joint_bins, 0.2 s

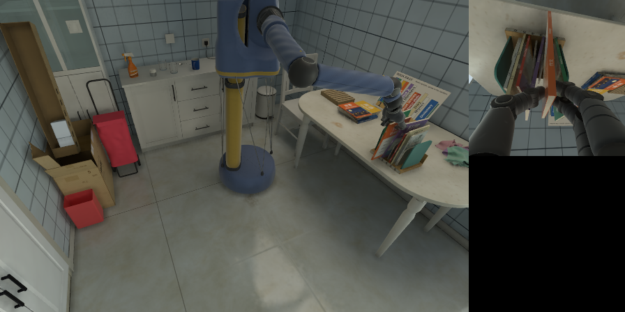R joints 50 83 -61 97 -42 10 -18, 771 -612 1009, 53 38 -76, -54 84 5, 3, tips 0 -13 176, 15 13 177, -15 12 179. Torso joints 816. Base. Camera -90 -1807 1754, -2 77 -64, 100 3 1

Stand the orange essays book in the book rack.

129 126 128 127 127 127 128 0 128 128 128 128 128 128 128 128 128 128 128 128 128
